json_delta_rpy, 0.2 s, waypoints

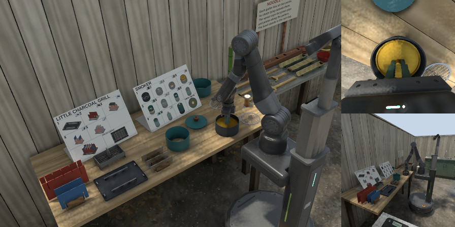R 378 41 68, 0 0 -100, 54 -84 0, 15. Base. Camera -793 1118 1331, 69 -41 -60, -55 -83 -8

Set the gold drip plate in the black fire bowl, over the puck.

{"arm": {"position": {"x": -0.4, "y": 0.7, "z": -1.3}, "rotation": {"roll": 0.1, "pitch": -0.3, "yaw": -0.1}, "grip": 0.27}, "base": {"forward": -0.1, "left": 0.0, "turn_left": 0.0}}
